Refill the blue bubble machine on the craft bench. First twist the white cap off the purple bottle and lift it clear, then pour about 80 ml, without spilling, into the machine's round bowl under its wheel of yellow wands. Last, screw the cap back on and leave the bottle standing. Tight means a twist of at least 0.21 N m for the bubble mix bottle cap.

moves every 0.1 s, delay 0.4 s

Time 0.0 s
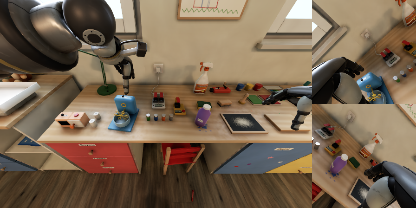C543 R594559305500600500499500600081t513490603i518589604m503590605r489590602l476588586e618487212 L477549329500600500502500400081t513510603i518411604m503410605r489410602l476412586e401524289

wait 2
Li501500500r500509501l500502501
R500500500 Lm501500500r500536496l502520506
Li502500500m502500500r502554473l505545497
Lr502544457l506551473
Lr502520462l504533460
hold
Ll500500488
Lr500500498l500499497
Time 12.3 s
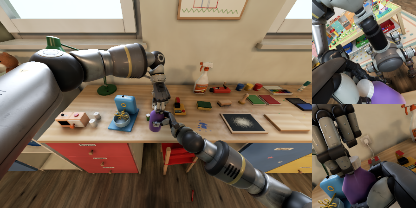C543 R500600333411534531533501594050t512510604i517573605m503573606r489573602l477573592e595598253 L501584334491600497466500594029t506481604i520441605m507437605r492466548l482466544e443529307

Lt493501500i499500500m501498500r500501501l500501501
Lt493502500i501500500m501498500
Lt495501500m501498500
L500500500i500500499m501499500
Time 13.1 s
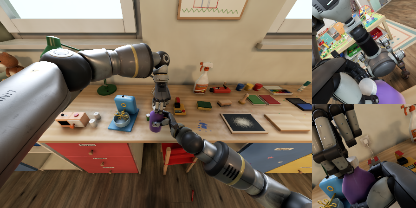C543 R500600333412534532534500594050t512510604i517573605m503573606r489572602l477573592e595599252 L501584334491600497485502599035t516485605i520438605m505436605r492466548l482466544e448529308

Lt499502500i500498500m499498500
Lt500499500i500501500m499502500l500500503
L500500500500502500500i500502500m499503500r500500502l500500502
L500500500499515500500m500503500
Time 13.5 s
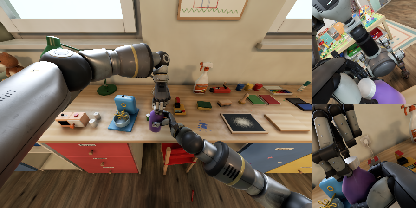C543 R500600333412534532534500594050t512510604i517573605m503573606r489572602l477573592e595599252 L501584334491600497485502599053t513493604i520429605m506427605r492466550l482467546e448529308

Rt503531492m500490498 L500500500498528499500r500500502l500500501
L501500499498533499500l500500501e522499500
L500500499497531500500r500500502
L500499500498519500500
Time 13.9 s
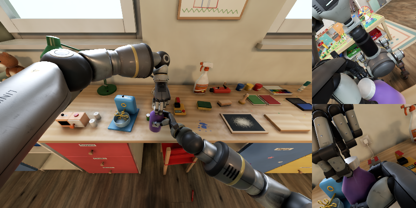C543 R500600333412534532534500594050t512510604i517573605m503573606r489572602l477573592e595599252 L501584334491600497495502600050t513492604i520430605m505429605r492466554l482467549e450529308

L500500500499507500500
L500500500500501500500
hold
hold
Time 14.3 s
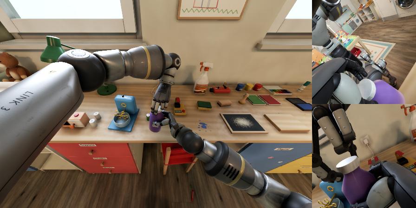C543 R500600333412534532534500594050t513510604i517573605m503573605r489572602l477573592e595599252 L501584334491600497536506593049t513492604i520430605m505430605r492466556l482467550e458529308

hold
L501500500t500496500i500504500m500503500
L502500500t500494500i500503500m500502500r499500499
L502500500t501482498i499508500m500508499r499500498l500500498
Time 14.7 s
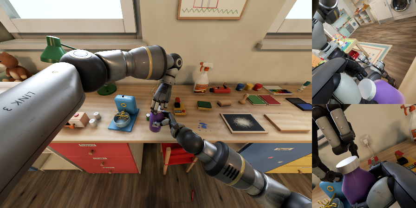C543 R500600333412534532534500594050t513510604i517573605m503573605r489572602l477573592e595599252 L501584334491600497537506593049t513492604i520430605m505430605r492466556l482467550e458529308

Lt500498500i500502500m500502500r499500500l501500500
Lt500499500i500504500m500504500r500500501
Lt500493499i500504499m500504499r501500500
Lt502477494i499512498m500511497r500500498l500500498
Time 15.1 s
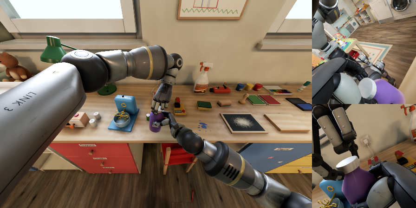C543 R500600333412534532534500594050t513510604i517573605m503573605r489572602l477573592e595599252 L502584334491600497537506593038t513485604i520434605m505433605r491466555l482467550e459529308

Lt503465487i498517496m499516495
Lt503466487i498518496m499517495r500500497
L500499500501497500500t504465486i498519495m499518494l501500498
L500499500502480500500m500518494r500500498e490498501
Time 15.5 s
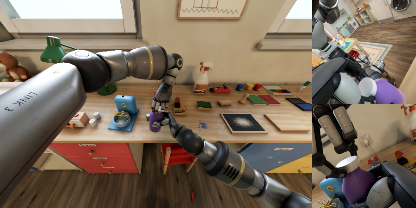C543 R500600333412534532534500594050t513510604i517573605m503572605r489572602l477573592e595599252 L502584334491600497537506593033t513482604i520437605m505436604r492466555l483467550e459529308

L500500501503462501500t504465485r500500498l501500498
L499500502504453501500r500500498l500500498e468499501
L500500501504455501500
L500499500502472500500i498519495r500500498l500500498
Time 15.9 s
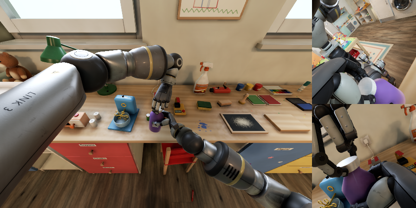C543 R500600333412534532534500594050t513510604i517573605m503572605r489572602l477573592e595599252 L502584334491600498525504597031t512481604i520438605m504438605r492466552l483467547e457529308

hold
hold
L500501501500500500500
L500500500r500499499l500499499
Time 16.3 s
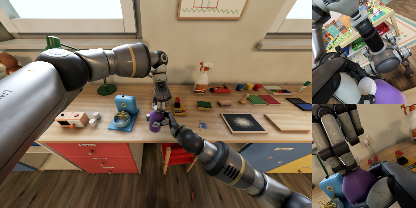C543 R500600333412534532534500594050t513510604i517573605m503572605r489572602l477573592e595599252 L502584334491600497466500594030t512481604i520438605m504437605r492467550l482467545e444529308

L500500500
L500500500501496500500
L500500500502478501500t504467486r499499499l500499500e480495497
L499500500504459501500
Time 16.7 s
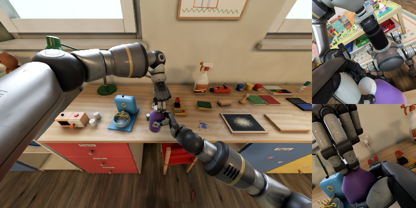C543 R500600333412534532534501594050t513510604i517573605m503572605r489572602l477573592e595599252 L502584334491600497465500594030t512480604i520438605m504437605r492466549l482467544e444529307

L498499499505451501500t504468487i497518495m500517494r500499499e455487490
L499499499505450501500
L501500499504449501500e465477485
Rt500531492m501491498 L501500499504450500500t504469487r500499500
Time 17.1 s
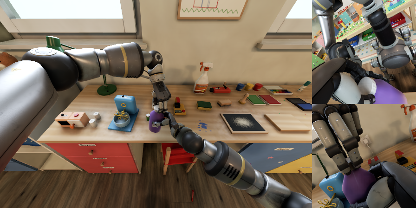C543 R500600333412534532534501594050t513510604i517573605m503572605r489572602l477573592e595599252 L502584334491600498437496578030t512480604i520438605m504437605r491465547l482466543e435527306

L500499499504455500500e486464486
L501500499503460500500
L502500500503465500500m501516494
L502499500502474500500e522456490
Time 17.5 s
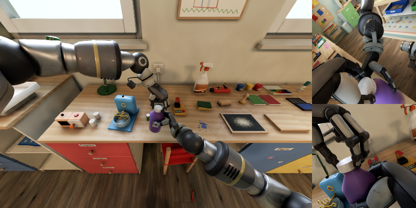C543 R500600333412534532534500594050t513510604i517573605m503572605r489572602l477573592e595599252 L502584334490600498401491513031t513481604i519438605m504437605r492465547l482465543e420517300

L501499500502481500500
L501500500502483500500
L501500500501483500500
L501499500501483500500e536471488
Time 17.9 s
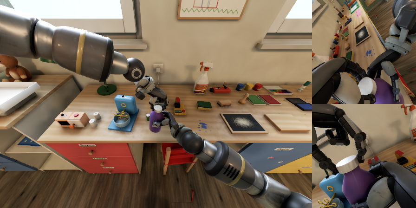C543 R500600333412534532534500594050t512510604i517573605m503573605r489572602l477573592e595599252 L502584333491600497408491462031t513481604i519438605m505437605r492464547l482465543e424498295

L500499499501483501500e525483492
L500500499501480501500e504499500
L500502501501477500500e487514508
L501499502503475499500e484517509
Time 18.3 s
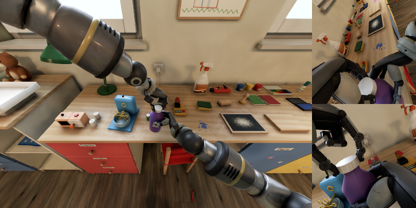C543 R500601333412534532534500594050t512510604i517573605m503573605r489572602l477573592e595599252 L502584333491600498420492440031t513481604i519438605m506438605r492464547l482465543e439484290

Rt503532493 L501497499503473500500e491518510
L502500499503464501500e497524515
L501502502504454501500e505530519
L501500502504450501500e513536521
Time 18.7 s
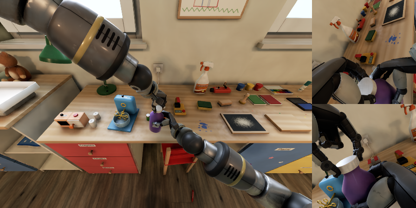C543 R500600333412534532534500594050t512510604i517573605m503573605r489572602l477573592e595599252 L502583333491600497444493417031t513481604i519438605m506438605r492464547l482465543e438486291

L502498499504449501500e518542521
L501500500504449502500e527534517
L501501501504449502500
L502500500504449502500e538512505
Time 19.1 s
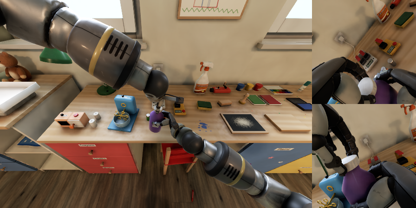C543 R500600333412534532534500594050t513510605i517573605m503573605r489572602l477573592e595599252 L503583333492600498504498400031t512482604i519439605m506438605r492464547l482465543e439499299

L501499500504448501500e537508501
L500500500505449501500
L501501501504451501500e520525505
L501501501503463501500e510528506
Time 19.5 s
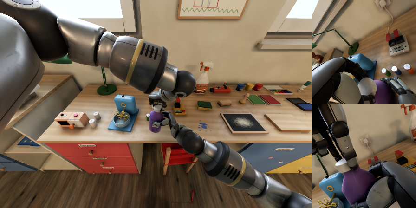C543 R500600332412534532534501594050t513510605i517573605m503573605r489572602l477573592e595599252 L503583333491600498573505432031t512482604i519439605m506438605r492464547l482465543e452510304

L500500501502477501500e503521504
L500499500501484500500
L500500500501486500500
L501501499501487501500e511490496
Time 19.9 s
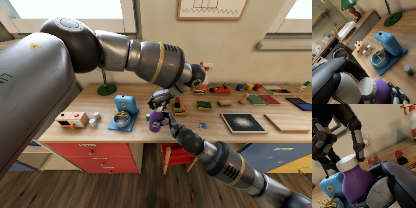C543 R500600332412534532534501594050t513510605i517573605m503573605r489572602l477573592e595599252 L503583333491600498600509495031t512481604i519438605m506438605r492464547l482465543e461518306

L501501500501487501500e524466489
L500498500502486500500e526462486
L500496501501490499500
L500493502
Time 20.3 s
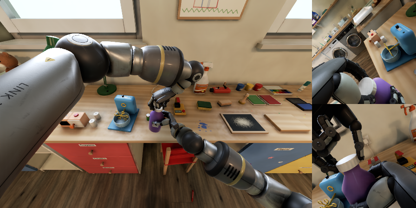C543 R500600333412534532534501594050t513510605i517573605m503573605r489572602l477573592e595599252 L503583333491600497598509515031t512481604i519438605m506437605r492464547l482465543e462522307

L500487501500500500500
L502479500
L503476499e496494499
L501476500e494497501
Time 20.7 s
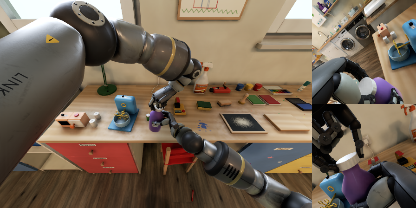C543 R500601333412534532534500594050t513510605i517573605m503573605r489572602l477573592e595599252 L503582334492600497594509532031t513481604i519438605m506438605r492464547l482465543e470510303

L500486501
hold
L501499500
Lt505468487i499517495m499515495
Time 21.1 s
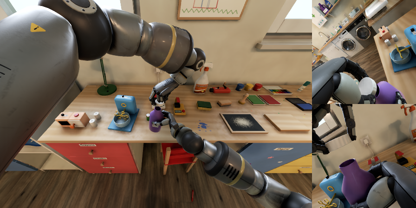C543 R500600333412534532534500594050t512509605i517573605m503572605r489572602l477573592e595599252 L504572334491600498595509531031t513481604i519438605m506438605r492464547l482465543e468507302

R499500500
R493501500498500500500
R484502499495499500500 L500500499
R473503499491499501500
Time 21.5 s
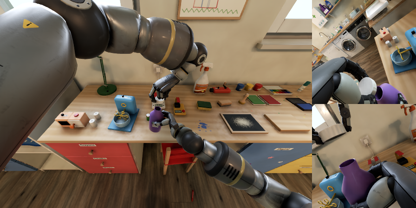C543 R500600333412534532534500594050t512509605i517573605m503572605r489572602l477573592e595599252 L504571334491600498595509531031t513481604i520438605m505438605r492464547l482465543e468507302

R465504499488499501500
R458506498486498501500e467506525
R454506497485498501500e462504527
R452506497484498500500e458503524
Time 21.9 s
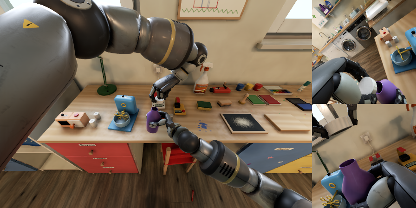C543 R493601332411536529533508594050t512509605i518573605m503573605r489572602l477573592e589601256 L504571334491600498595509531030t515481604i521438605m505438605r492464547l482465543e468507302

R452506498483498500500e455502522 Lt502468487
R452507498483498500500e454499520
R453507498484499501500e455497517
R456505498486499501500e458495514
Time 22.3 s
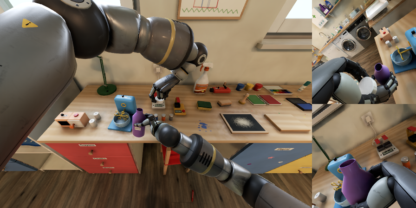C543 R473605331410541517531529591050t512509605i518573605m503573605r489572602l477573592e573603266 L504570334491600498595509531030t515481604i521438605m505438605r492464547l482465543e468507302

R462505497487499500500t504532492m500491499e463494511
R472504499490499500500
R481503499493499500500
R490501500
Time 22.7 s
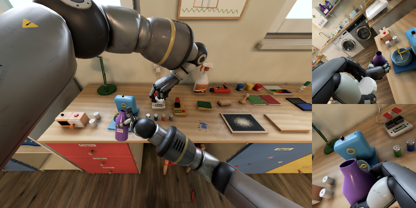C543 R453608329410543505528550582050t512510605i518573605m504573605r489572602l477573592e553602274 L504571334491600498595509531030t514481604i521438605m505438605r492464547l482465543e468507302

R497499500499500500500
hold
hold
R498502503493500500500
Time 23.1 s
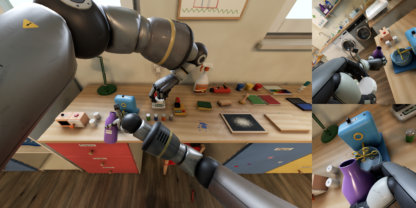C543 R443609328410543499528559576050t513510605i518573605m504573605r489572602l477573592e544600276 L504571334491600498595509531030t514481604i521438605m505438605r492464547l482465543e468507302

R496505506487500500500
R497506506485500501500e496490512
R500506505486500502500e503489515
R502505505486500502500e501491511
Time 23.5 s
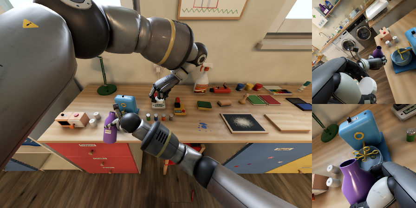C543 R443610329410543497528562573050t513510605i518573605m503573605r489572602l477573592e542600276 L504571334491600498595509531030t514481604i521438605m505438605r492464547l482465543e468507302

R502505505486500502500e498494507
R500504503486500503500e499492508
R500504500486500503500e502491509
R501502499487500502500e500492508 Lt502468487i497517495
